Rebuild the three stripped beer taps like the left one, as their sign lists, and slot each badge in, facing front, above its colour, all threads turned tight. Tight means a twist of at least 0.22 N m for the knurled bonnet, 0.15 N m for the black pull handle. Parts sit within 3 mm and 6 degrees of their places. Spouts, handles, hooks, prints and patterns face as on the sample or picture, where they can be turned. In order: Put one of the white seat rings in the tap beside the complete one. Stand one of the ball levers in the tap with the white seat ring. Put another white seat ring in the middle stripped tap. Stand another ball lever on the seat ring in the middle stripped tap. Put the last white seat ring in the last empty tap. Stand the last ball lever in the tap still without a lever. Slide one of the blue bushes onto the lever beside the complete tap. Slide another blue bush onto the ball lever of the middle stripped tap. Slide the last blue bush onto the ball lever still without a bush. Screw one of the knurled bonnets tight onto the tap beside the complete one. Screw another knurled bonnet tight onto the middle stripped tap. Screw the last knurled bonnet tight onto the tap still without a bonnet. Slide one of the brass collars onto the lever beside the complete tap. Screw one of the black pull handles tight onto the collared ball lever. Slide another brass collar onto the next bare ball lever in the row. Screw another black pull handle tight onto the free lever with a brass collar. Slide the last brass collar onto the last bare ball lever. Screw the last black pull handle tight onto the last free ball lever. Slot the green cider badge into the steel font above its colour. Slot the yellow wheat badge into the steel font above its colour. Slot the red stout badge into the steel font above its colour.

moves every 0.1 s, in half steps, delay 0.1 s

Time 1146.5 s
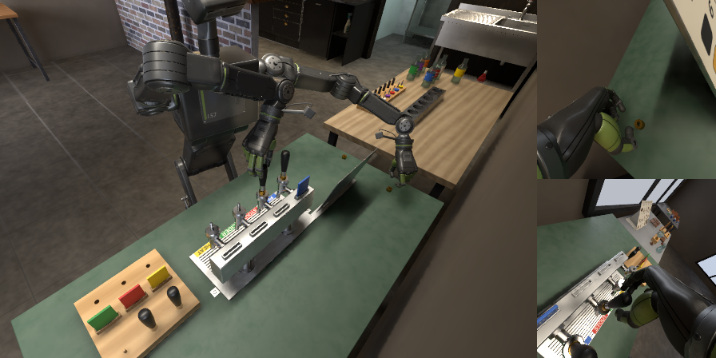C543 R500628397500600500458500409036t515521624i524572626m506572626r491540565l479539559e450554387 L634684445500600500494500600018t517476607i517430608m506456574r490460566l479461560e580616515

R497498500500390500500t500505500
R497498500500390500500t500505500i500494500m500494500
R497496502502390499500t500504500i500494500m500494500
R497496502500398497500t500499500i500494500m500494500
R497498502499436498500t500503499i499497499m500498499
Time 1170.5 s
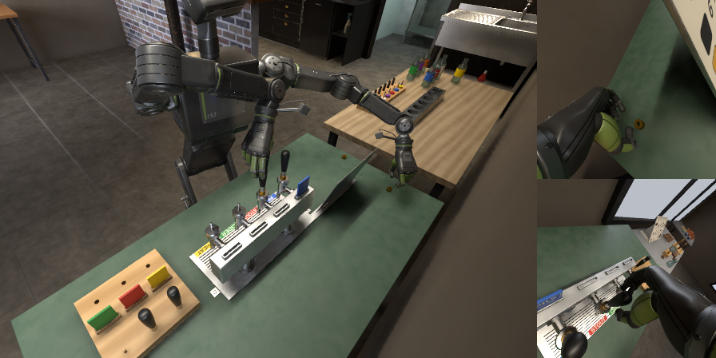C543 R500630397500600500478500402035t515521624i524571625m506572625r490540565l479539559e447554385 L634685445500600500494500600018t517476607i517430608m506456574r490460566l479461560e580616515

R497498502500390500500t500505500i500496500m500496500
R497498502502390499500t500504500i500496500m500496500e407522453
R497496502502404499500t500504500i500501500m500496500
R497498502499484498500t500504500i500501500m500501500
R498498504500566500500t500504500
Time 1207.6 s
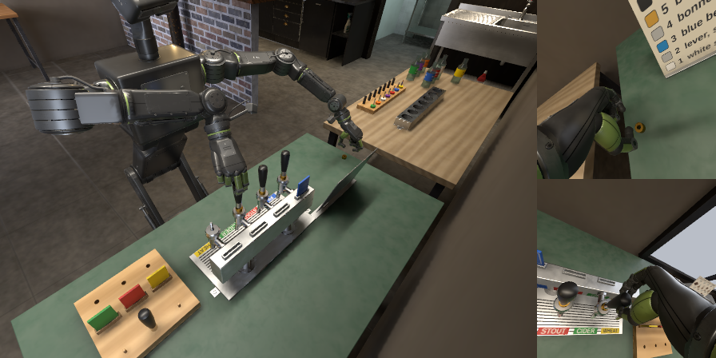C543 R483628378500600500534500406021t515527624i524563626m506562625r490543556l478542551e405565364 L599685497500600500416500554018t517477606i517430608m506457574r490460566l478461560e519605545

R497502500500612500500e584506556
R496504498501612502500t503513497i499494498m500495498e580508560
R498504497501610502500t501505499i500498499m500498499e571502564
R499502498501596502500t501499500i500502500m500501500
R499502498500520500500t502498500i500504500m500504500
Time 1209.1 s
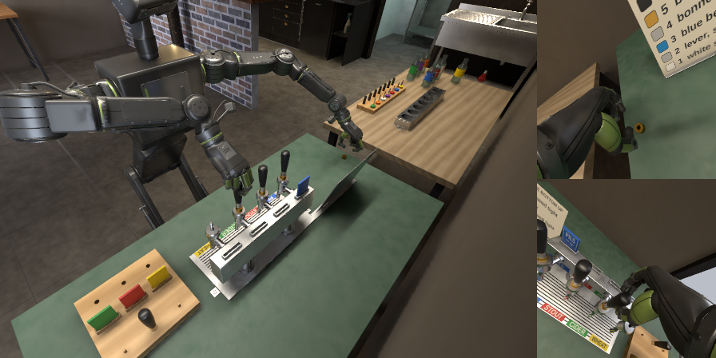C543 R482629378499600499585500448028t515525625i524568625m506568625r490540565l479539559e395565359 L599685497500600500416500554018t517477606i517430608m506457574r490460566l478461560e519604545

R499496498502418499500t500505500i500496500m500495500
R499498498502436499500t500505500i499500500m500495500
R497498500502490499500t500506498i499497499m500498499e498498501
R496500501500546500500t500512496i499494498m500496497r500500497l500500498
R496500501498576501500t501518494i499491498m500493497l501500497e533446530
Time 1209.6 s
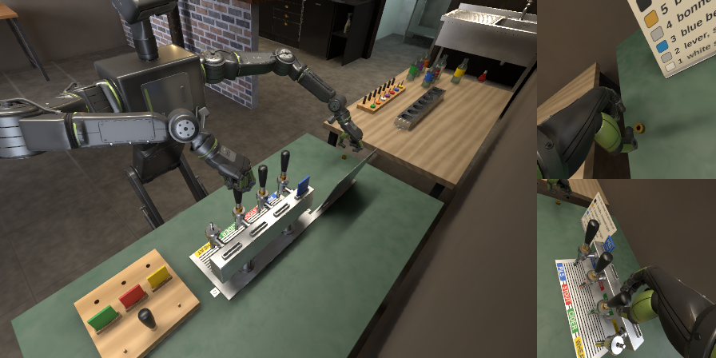C543 R483629377500600500599500488022t515529625i524567625m506564626r490540566l479539559e386571355 L599685496500600500416500554018t517477606i517430608m506457574r490460566l478461560e519605545

R497500500500588500500t502516495m500493497r500500497
R497500500500594500500t503516495m500492497r500500497l501501497
R499500498500602500500e579462550
R498500497500610500500r500500497l500500498
R498500497500612500500m500494498r499500497l500500498
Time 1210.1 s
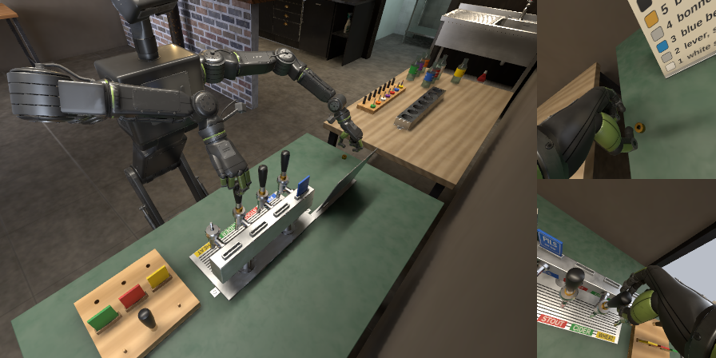C543 R482629378501600500546500411021t515529624i524565625m506563625r491540560l479540555e404557368 L599684497500600500416500554018t517477606i517430608m506457574r490460566l478461560e519604544

R498500497501612502500
R499500496501612502500t503518495r500501498l500501498e585508560
R499500496501612502500t503515496i499495498m500496498
R498500497500612500500t502506499i500499500m500498500r500501500l501500500
R499500496500602500500t501499500i500502500m500501500r500499501l500499501e558550526
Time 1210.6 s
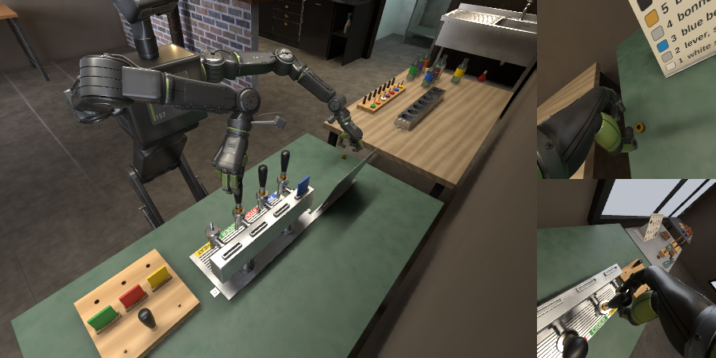C543 R483629378501600500455500411021t513528624i524564625m506563625r490541557l479540552e421559379 L599685497500600500416500554018t517477606i517430608m506457574r490460566l478461560e519605545

R496500495501528502500t502497500i500504500m500503500
R496502495501442502500t503496500i500506500m500505500
R494498499500400500500t503496500m500508500r500500503l500500503
R492496503500390500500i500503500m500506500r500500504
R495496504500388500500t501499499m500503500r500499503
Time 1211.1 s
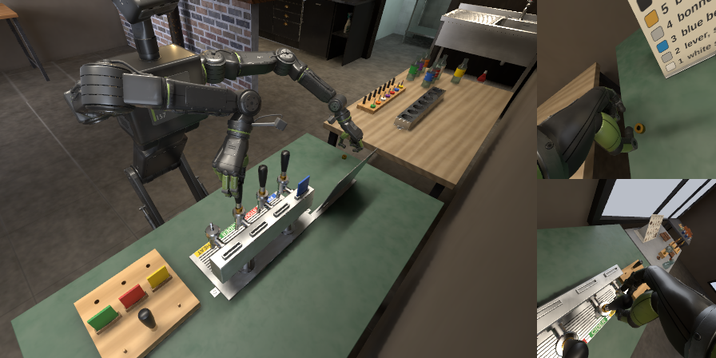C543 R483629377500600500475500403034t515521625i524570625m506570625r491540560l478539555e421561377 L599685497500600500416500554018t517477606i517430608m506457574r490460566l478461560e519604545

R497498502502388499500t501500500r500500502l500500502
R498498501502390499500t500501500r500500502
R497498500500392500500t500505500i500496500m500496500r499501504l501500503
R497498500500392500500
R496498501502394499500t500504500m500496500e426532461
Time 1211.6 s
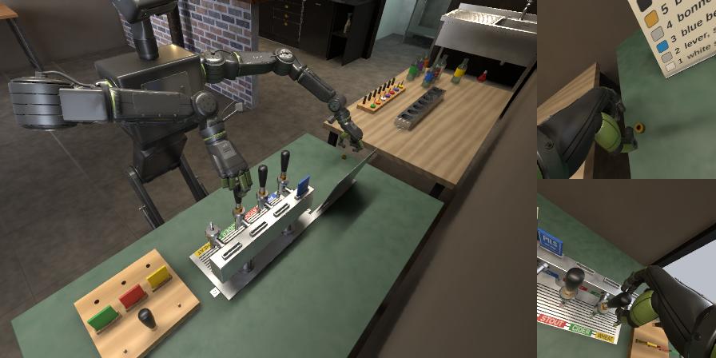C543 R482629378499600500572500430031t515524624i524569625m506570625r490540565l479539559e399562363 L599685497500600500416500554018t517477606i517430608m506457574r490460566l478461560e519605545

R497498500502406499500t500504500i500496500m500496500
R499496498500418497500i500501500m500496500e466532479
R499496498500428497500t500504500m500496500
R497498500502454499500t499500500i500499500m499500500
R497498500502482499500t500506499i499496500m500498499r500500499
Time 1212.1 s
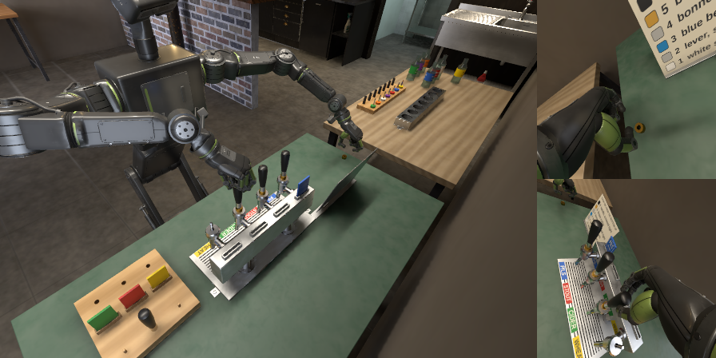C543 R483629377500600500600500502024t516528624i524568625m506565625r490540566l479539559e386570355 L599685497500600500416500554018t517477606i517430608m506457574r490460566l478461560e519605545

Rt500512497i499493499m500495498r500500497l500500497
R496498501500500500500t501517495i499492498m500493497
R496498501500504500500t500511497i499495498m500496498r500500497l501500497
R497498500500530500500t500511497i499493498m500494498r500500497l501501498
R497500500498558501500l501501498
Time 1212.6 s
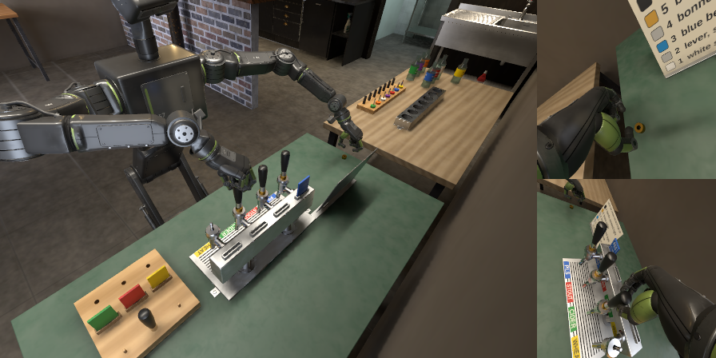C543 R483629377500600500600500502022t515529624i524567625m506565625r490540563l479539556e385572354 L599685497500600500416500554018t517477606i517430608m506457574r490460566l478461560e519605545

R496500501498574501500r500500497l500500498
R497500500501586502500i499494499l500500498
R497500500503598500500t502513497i499493499r500501497l500500498
R496500498500604500500t502515496m500493498l500501498
R498502497500608500500t502517495i499492498m500492497r500501498l500501498
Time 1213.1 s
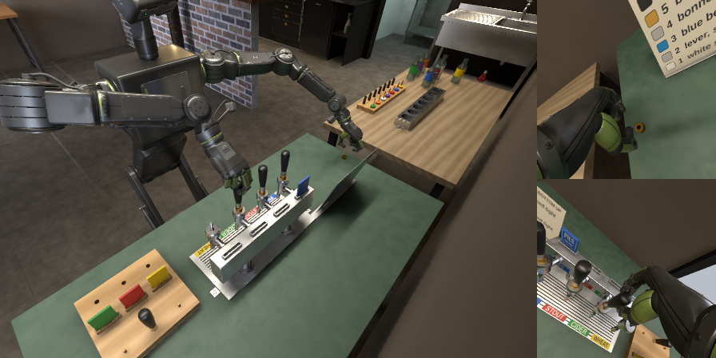C543 R482629378500600500572500431021t515529624i524566625m506564625r490540559l478540553e395562361 L599685497500600500416500554018t517477606i517430608m506457574r490460566l478461560e519605545

R498502497500612500500r500501498
R498502497500612500500m499494498l500501499
R498502497501612502500i499494498r500501499
R498502497501612502500t502515496i499495499m500495498
R496502495501612502500t502506499i500498500m500498500
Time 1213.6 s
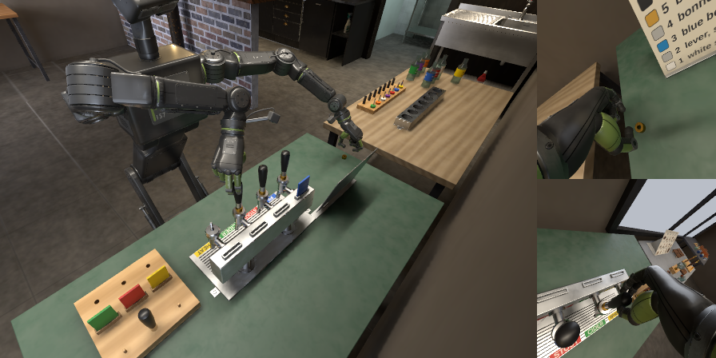C543 R483629378500600500476500403021t514528624i524564625m506563625r490542556l478542551e417560375 L599685497500600500416500554018t517477606i517430608m506457574r490460566l478461560e519605545

R496502495500604500500t501499500i500501500m501501500l500499500
R496502495500536500500t501498500i500504500m500503500r500499500
R498502497502448499500t502497500i500506500m500505500
R494498499502402499500t502496500i500506500m500507500r500499504l501499503
R493496501502392499500e440486453
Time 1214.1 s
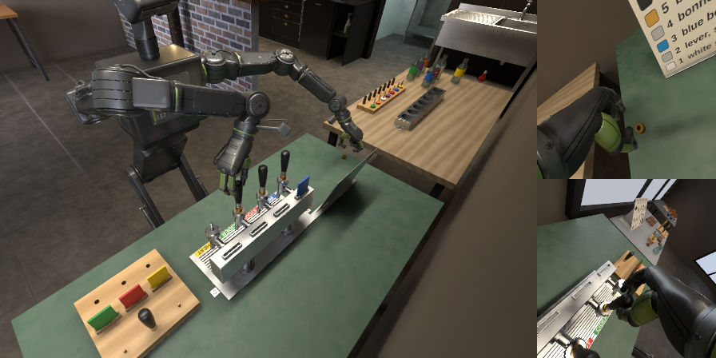C543 R483629377500600500454500411030t514523625i524569625m506567625r490541556l478541551e425563379 L599685497500600500416500554018t517477606i517430608m506457574r490460566l478461560e519605545

R494498502500390500500t501498499r500499507l501499506
R498498501500388500500t500500499
R500498503500388500500t500501500r500500504l500499504
R498498501502390499500t500503500i500498500m500497500r500500503l500500503
R496498501502394499500t500504500i500496500m500496500l500500502
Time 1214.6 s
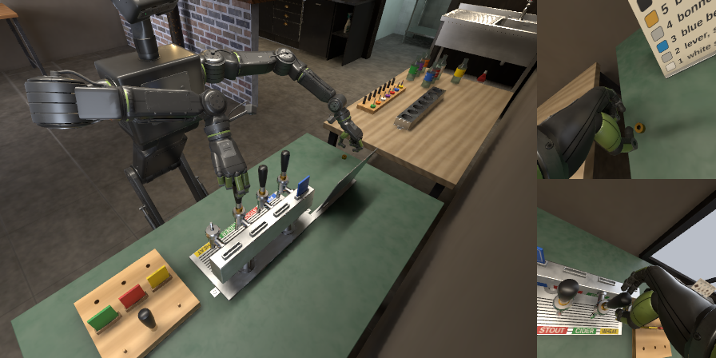C543 R483629378500600500555500416035t515521624i524571625m506571625r490540565l479539558e405562365 L599685497500600500416500554018t517477606i517430608m506457574r490460566l478461560e519604545

R494496499502396499500t500504500m500496500e426532461
R497496500502404499500t500504500i500496500m500496500e441526473
R499498498500416497500i500501500m500496500
R499498498500426497500t500503500i500501500m500496500
R497498500502476499500t500503500m500501500
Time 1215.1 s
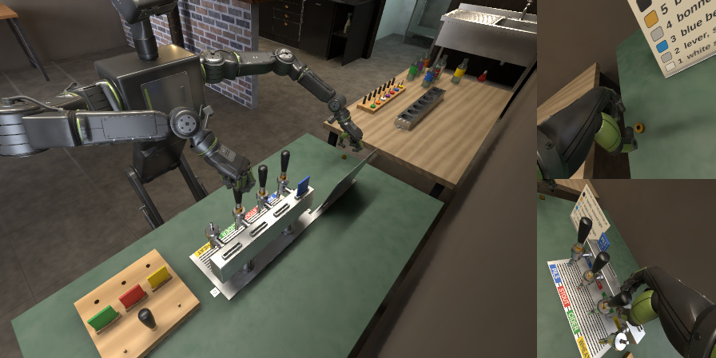C543 R482629377500600500600500490025t515527624i524569625m506565625r490540566l478539560e387570355 L599685497500600500416500554018t517477606i517430608m506457574r490460566l478461560e519605545

R496500501500538500500t500503500e514470515
R497500502498572501500t500501500i500499500m500498500e529444528
R497498502500586500500t501505499i499496500m500495499r500501498l500500498
R497498500500596500500t501511497i499494499m500492498r500500497l501500497
R498500497501602502500t502515495i499493498m499491496r500500497e578460548
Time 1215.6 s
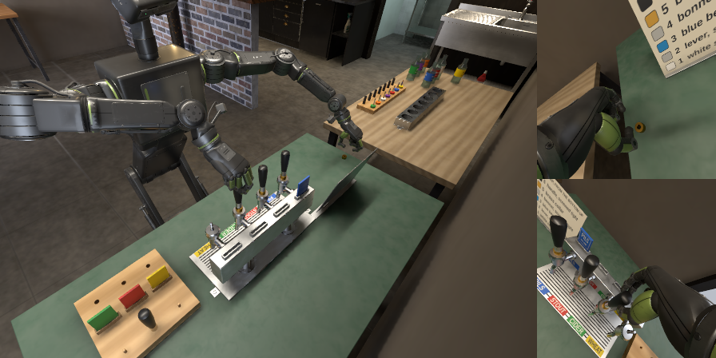C543 R482629378500600500585500447023t515529624i524568625m506565626r490540565l478539559e391564359 L599685497500600500416500554018t517477606i517430608m506457574r490460566l478461560e519605545

R498500497500608500500r500500497l501501497
R498500497498612501500t502517495i499493498m500491497r500500497
R498498497498612501500m500492498r500500497l500500498
R498498497498612501500t502517496i499494499m500493498r500500497l500500498
R498500494500612503500t502515496i499495499
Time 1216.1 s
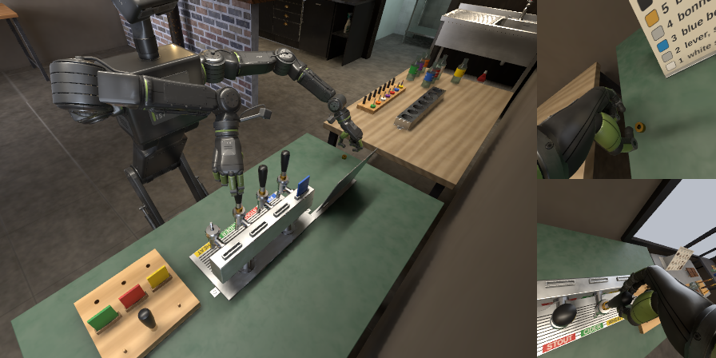C543 R482629378501600500500500400021t514528624i523565625m506563625r491540560l479540555e413558372 L599685497500600500416500554018t517477606i517430608m506457574r490460566l478461560e519605545

R496500495501612502500t501507498i500498499m500497499r500501500e571528548
R496500495500610500500t501500500i500501500m500501500r500500502l500500501
R496500495498546501500t501498500i500504500m500503500e528526513
R498500497500456500500t502497500i500506500m500505500
R493498498500404500500t502497500i500503500m500505500
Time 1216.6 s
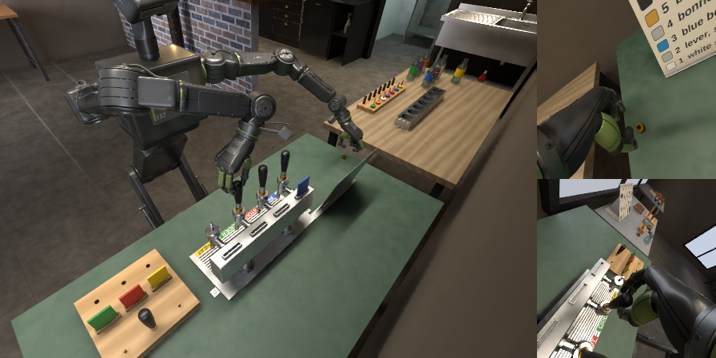C543 R483629378500600500436500423026t513525624i523567625m506565625r491540561l479540554e427564381 L599685497500600500416500554018t517477606i517430608m506457574r490460566l478461560e519605545

R493496501500390500500m500503500
R494496502500390500500e434494448
R497498502500390500500
R498498501500390500500i500501500m500503500r500500501l500500501
R497498500500390500500t501503500i500500501m500498500r499500505l500499505
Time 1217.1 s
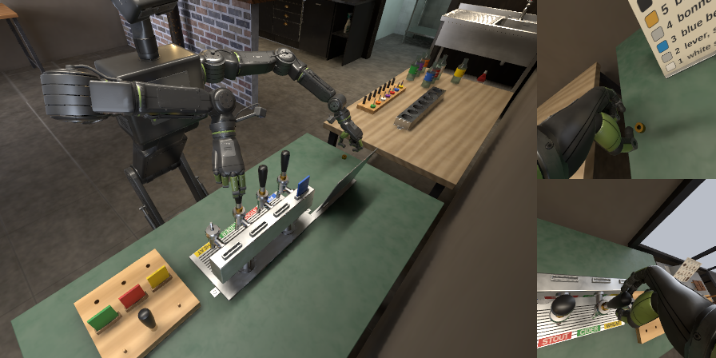C543 R482629378500600500543500410032t514522624i523569625m506569625r491540561l479540555e405561365 L599685497500600500416500554018t517477606i517430608m506457574r490460566l478461560e519604545

R496498501502392499500t501506500i500498501m500495500e416528451
R496498501502394499500i500497500m500495500
R497498500499404498500t500504500i500495500m500495500e442526472
R499496498500414497500t500504500i500499500m501500500
R498496501502424499500t500504500m500501500
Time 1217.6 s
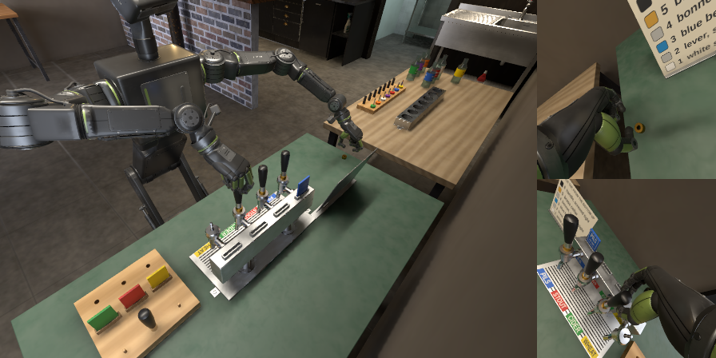C543 R482629377500600499597500474023t515528624i524568626m506565626r490540566l478539559e389567357 L599684497500600500416500554018t517477606i517430608m506457574r490460566l478461560e519604545

R497498500502470499500t500504499i500496499m500497499
R496498501500532500500t501510497i499493498m500493497r500500497l501500498
R496498501500566500500t501516494i499490497m500490496e528446529
R496500501500582500500t502515495r500500497l501500497
R497498500500592500500t503516495r500500497
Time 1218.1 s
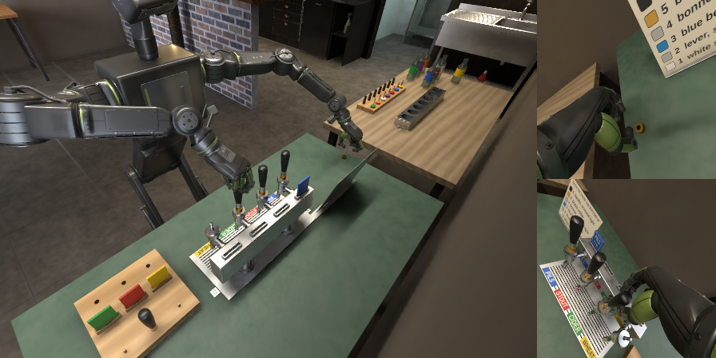C543 R482629378500600500594500466021t514530624i524566625m506564625r490540564l479539558e388566357 L599685497500600500416500554018t517477606i517430608m506457574r490460566l478461560e519604545

R497500500500600500500l501500497
R498500497498608501500r500500497e587466556
R498500497500610503500
R498500497500612503500r500501497l500500498
R498500497498612501500
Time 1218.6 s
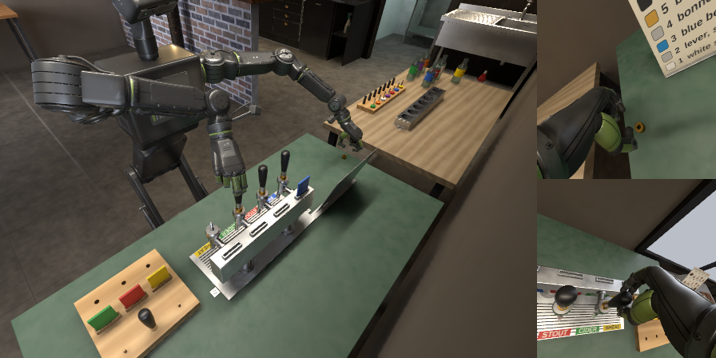C543 R482629378500600501525501403020t515529624i524566625m507563624r490540560l479539554e407557370 L599685497500600500416500554018t517477606i517430608m506457574r490460566l478461560e519605545

R498500497498612501500
R496500495498614501500t502509498i499497499m500497499
R498500494500614500500t501500500i500501500m500501500r500499501l500500501
R496500495501588502500t501499500i500503500m500502500e548546519
R496500495501542502500t502497500i500505500m500504500r500500501
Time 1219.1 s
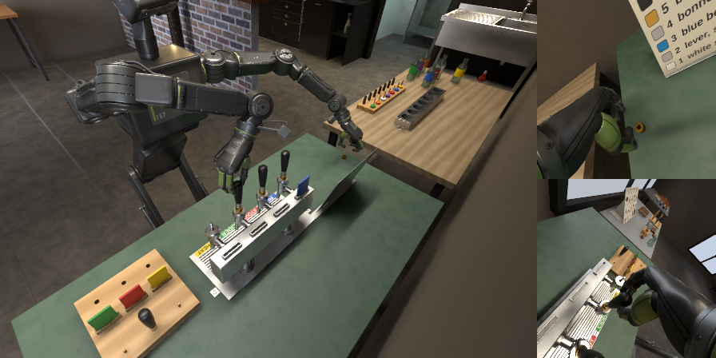C543 R483629378500600500426500433024t513526624i524566625m506564625r490540559l478539554e428565382 L599685497500600500416500554018t517477606i517430608m506457574r490460566l478461560e519604545

Rt502496500i500505500m500507500r500500502l501500502
Rt502496500i500503501m500507501r500500503l501499502
Ri500502501r500500504l501499502
R497496502t501499500r500501503l500500502
Rr500501503l500500502
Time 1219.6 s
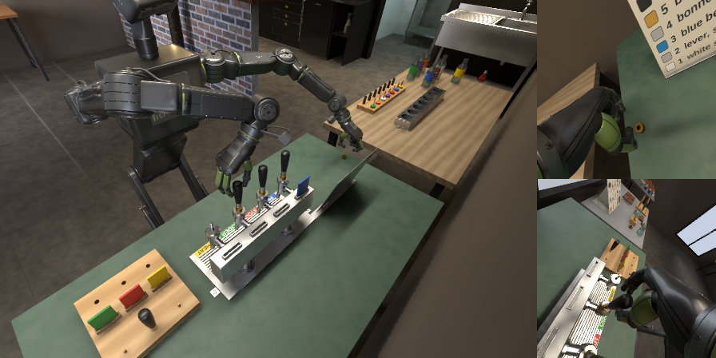C543 R482629378500600500423500436035t515521624i524571626m507572625r490540563l479538556e429566382 L599685497500600500416500554018t517477606i517430608m506457574r490460566l478461560e519604545

R498496501t500501500r500500502
Rr500500502l500500502
R496498501
hold
hold
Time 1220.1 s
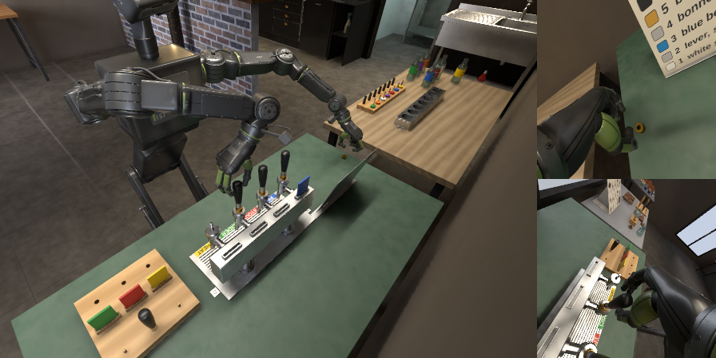C543 R483629378500600500423500436035t515522624i524571626m507572625r490540566l479538559e429566382 L599685497500600500416500554018t517477606i517430608m506457574r490460566l478461560e519604545

R497498500499454498500
R497498500499408498500
R493496501500392500500
R493496501500390500500
R496498501500390500500
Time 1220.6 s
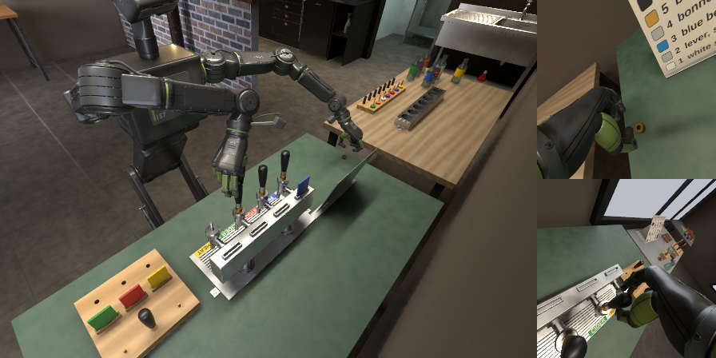C543 R482629378500600500477500403035t515522624i524571626m507572625r490540566l478538559e421561377 L599685497500600500416500554018t517477606i517430608m506457574r490460566l478461560e519604545

R497498500500390500500
R497498500500390500500e416506449
R496498501499390498500t500504500i500494500m500495500
R496498501500392497500
R496498501502394499500t500504500i500494500m500495500e428532460
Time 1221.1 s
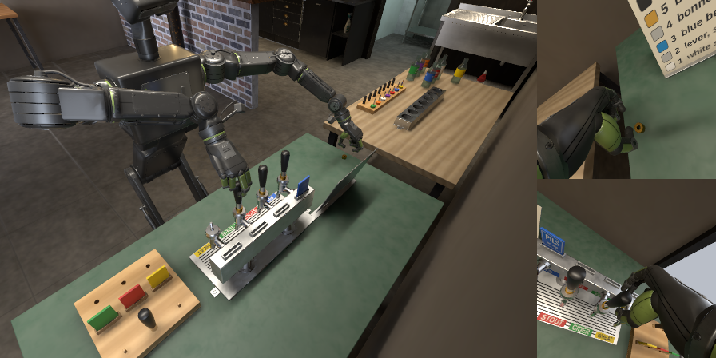C543 R482629378500600499573500432030t515524624i524568626m506569625r490540566l479538559e399561363 L599685497500600500416500554018t517477606i517430608m506457574r490460566l478461560e519605545

R497498500500406500500t499504500i500499500m500495500
R499496498502420499500t499504500m500495500
R498498501502434499500t500504500m500500499
R496498501502488499500t500499500i500497499m500498499e497502500
R496500501501544502500t501506498i499494498m500495498r500500499
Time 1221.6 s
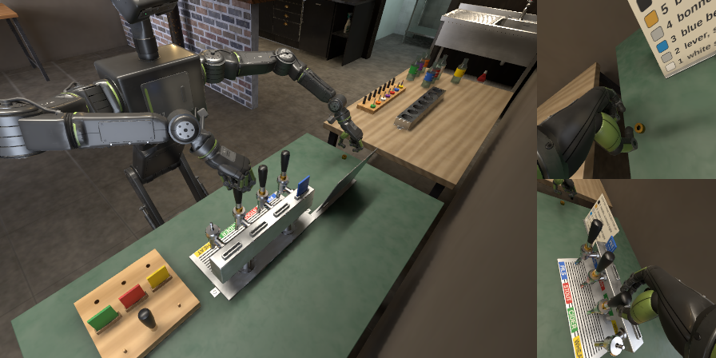C543 R482629378500600500600500498024t515528625i524568626m506566625r490540566l479538559e386571355 L599685497500600500416500554018t517477606i517430608m506457574r490460566l478461560e519604545

R497500502501574502500t501512497i499491498m500492498r500500497l501501498e531484514
R496500501500592500500t502515496i499490498m499491497e550494515
R494500499500602500500t503516495m499490496r500500497l501501497
R497500500500608500500r500500497
R497500500498612501500i498490497l500500498
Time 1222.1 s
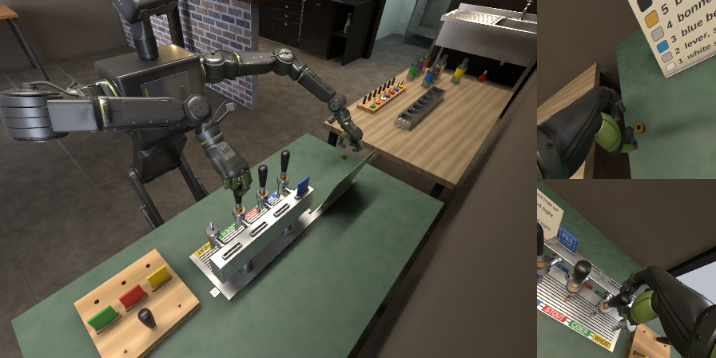C543 R482629378500600501570500429021t515529624i524566626m506564625r490540562l479540556e395565359 L599684497500600500416500554018t517477606i517430608m506457574r490460566l478461560e519604545

R497500500500614503500i498491497m500492497r500500497l500500498
R498500497500614503500e591492561
R496500498498612501500t502517495r500501497l500501498e582496563
R496500498498610501500t502513497i499494499m500495499r500500498
R498500497500612500500t501505499i500498500m500498500r500500501l501500500
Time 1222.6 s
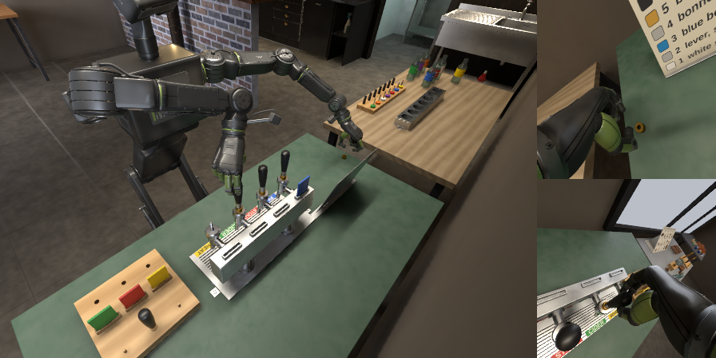C543 R482629378500600500472500404021t514528624i524565625m506563625r491541558l479540553e418561374 L599685497500600500416500554018t517477606i517430608m506457574r490460566l478461560e519604545

R496500495500596500500t500499500i500501500m500501500l500499501e552520543
R495500497500518500500t501497500i500504500m500503500e514488525
R496500498500434500500t501496500i500506500m500506500
R493498498500396500500t501496500i500506500m500508500r500500502l500500502
R494496499500390500500t501497500m500505500r500500504
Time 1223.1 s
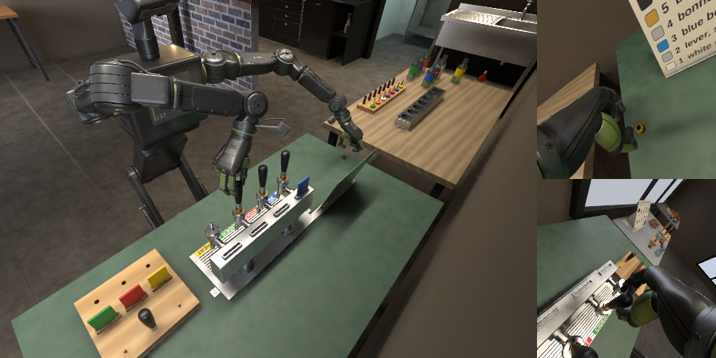C543 R483629378500600500457500409030t514523624i524569625m506568625r491541560l478539554e424561380 L599685497500600500416500554018t517477606i517430608m506457574r490460566l478461560e519605545

R496496501500390500500t501499500r500500504
R497498502502390499500r499500504l500500502
R498498501502390499500
R497498500499390498500t500505500i500495500m500495500l501500504
R496496501499392498500r500500501
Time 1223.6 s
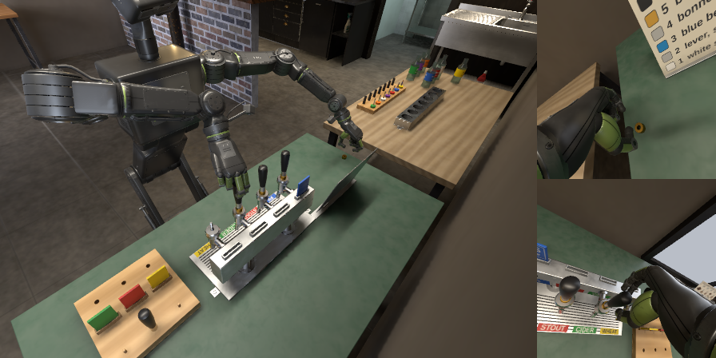C543 R482629378500600500557500418035t515522624i524572625m506571625r490540565l478539557e404560366 L599685497500600500416500554018t517477606i517430608m506457574r490460566l478461560e519605545

R496496501502396499500i500495500m500495500e429530461
R499498498502406499500t500504500i500499500m500495500
R499498498502418499500m501500500
R497498500502434499500t500504500e482532484
R497498502502488499500t500504500m500501500
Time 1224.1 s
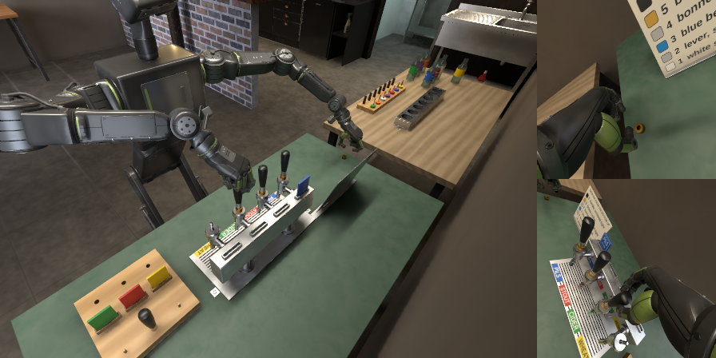C543 R482629378500600500600500492024t515528624i524569626m506566626r490540566l479539560e387569356 L599685497500600500416500554018t517477606i517430608m506457574r490460566l478461560e519605545

R497498502500544500500t500503499i500496499m500496499l500500499
R496500501498574501500t501509497i499493498m499492497r500500497l500500498e530486512
R497500500500590500500t503515495i499491497m499489496l500500497e551494516
R497500500500602500500i499491498r500500497
R496498498500610500500r500500497l501500498
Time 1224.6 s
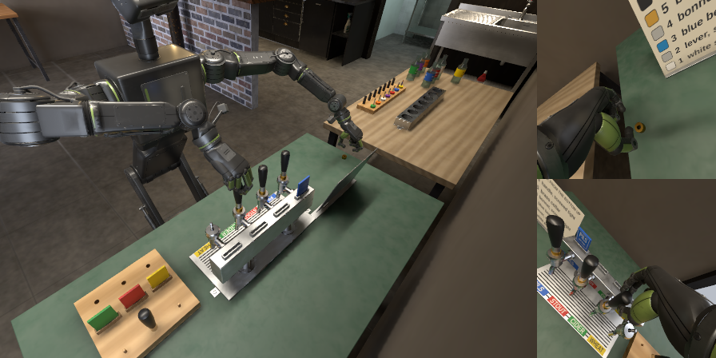C543 R482629378500600501583501444021t515530624i524567625m506565625r490540564l479540557e391567358 L599685497500600500416500554018t517477606i517430608m506457574r490460566l478461560e519605545

R496498498498612501500m500492497r500500497l501501498
R498500497498612501500t501515495r500500497l501500498
R498500497498612501500t500510497i499495499m500496499r500500497l500500498e591494561
R498500497498612501500t501513497m500496499l500500498e582498563
R496500495498610501500t501511497i499496499
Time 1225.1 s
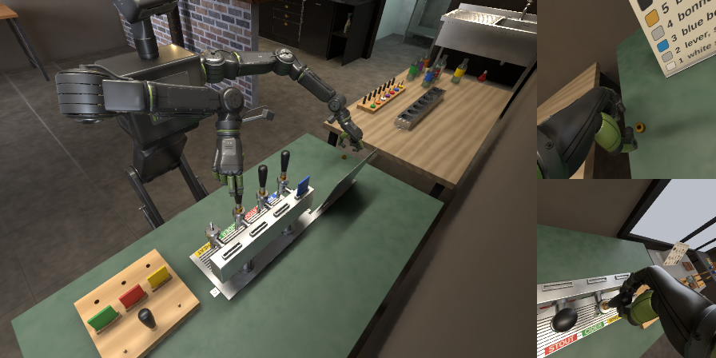C543 R482629378500600500493500400021t515529624i524566625m506564625r490540559l479540554e414561371 L599685497500600500416500554018t517477606i517430608m506457574r490460566l478461560e519604545

R496500495500612500500t501504499i500499499m500499499r500500501l500500501
R495500497500596500500t501499500i500501500m500501500
R495500497500518500500t501498500i500504500m500503500
R495500497500436500500t501496500i500506500m500505500
R493496498500398500500i500504500e448468469
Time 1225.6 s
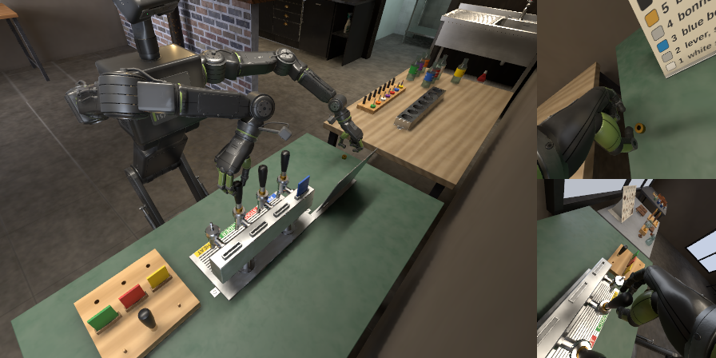C543 R483630378500600500440500420027t515525624i524568625m506566625r490540560l479540555e427566380 L599685497500600500416500554018t517477606i517430608m506457574r490460566l478461560e519604545

R493496501500390500500
R496498501500388500500
R498498501500390500500m500502500r500500502l501500501
R500498500502390499500i500501500r500500503l500500502e416506449
R498496501502390499500t500505500i500496500m500496500r500500505l500499505
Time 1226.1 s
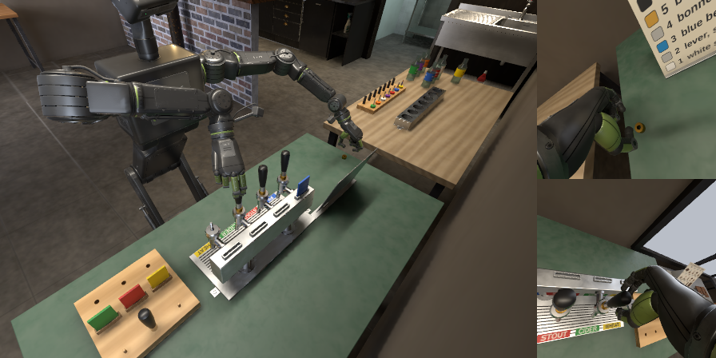C543 R482630378499600500539500408033t515523624i524571625m506570625r490540561l479540555e409561368 L599685497500600500416500554018t517477606i517430608m506457574r490460566l478461560e519604545

R496496501499392498500t500504500m500496500
R494498499499396498500t500504500m500496500e429532461
R497498500502406499500t500503500i499501500m500496500
R498496501502418499500t500503500m501501500
R498496501502428499500t500503500e479534483
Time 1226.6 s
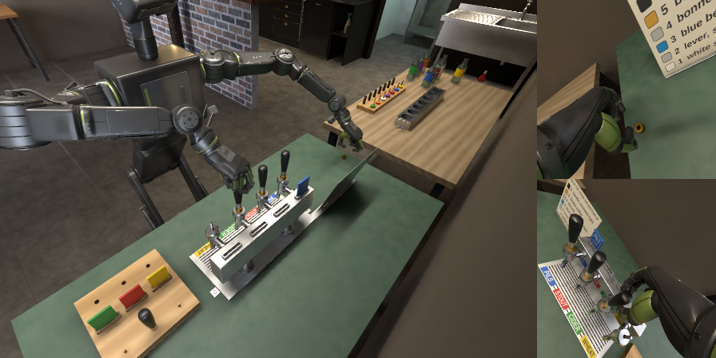C543 R482629378500600499598500479025t515528624i524570625m506566625r490540566l479539560e388567357 L599684497500600500416500554018t517477606i517430608m506457574r490460566l478461560e519604545

R498496501502456499500t500503500
Rt500499500m500499500
Rt500505499i500497500m499496499r500500499l500500499
Rt501509497i500496499m499494498r500500497l501500497
R496498498500500500500t501507498i500498499m500496498
R496498498t501508498i500498500m500495499r500500497l501501497
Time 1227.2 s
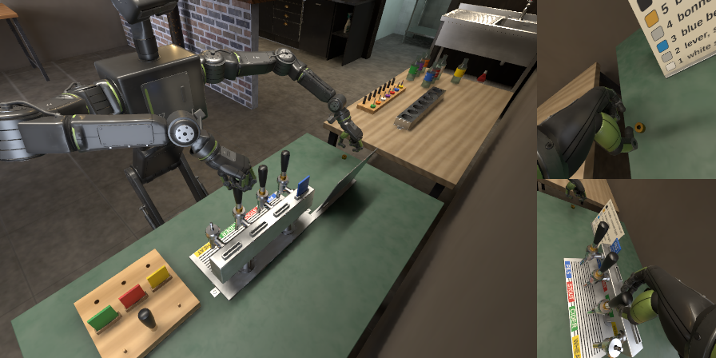C543 R482629378500600500600500505023t515530624i523568625m506567625r490540564l479539559e385572354 L599685497500600500416500554018t517477606i517430608m506457574r490460566l478461560e519605545

R497498500500516500500t500510498i500496500m500494499r500500497l501500497
R497498500500548500500m500493498r500500497l500500498
R497500500500570500500t500511497i499496499r500500497l500500498
R497500500500582500500i499495499m500493498r500501497l500500498e539470520
R496500498501592502500l500501498
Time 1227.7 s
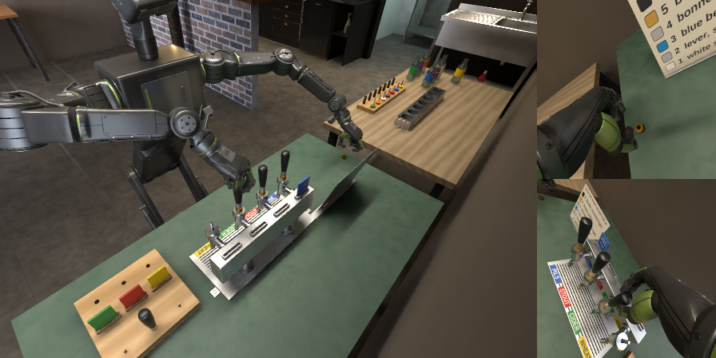C543 R482629378500600500597500475022t515530624i524567625m506567625r490540560l479539554e388567357 L599684497500600500416500554018t517477606i517430608m506457574r490460566l478461560e519605545

R496502498501602502500t501512497l500501498
R496502498500608500500t500511497i499496499r499501498
R495502497500610500500t500513496i499495498m499493497l500501499e591476558
R496502495501612502500t500515495m499492497r500501499
R495502497500612503500t500518494i499494498r500502499l500501499
